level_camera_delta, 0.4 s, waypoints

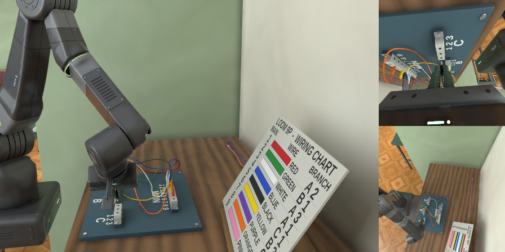R -191 396 842, -9 75 65, -99 1 -15, 7. Base. Camera 479, 0 25 97, 100 1 0

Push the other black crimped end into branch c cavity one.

R500508500501500502493 B500500500
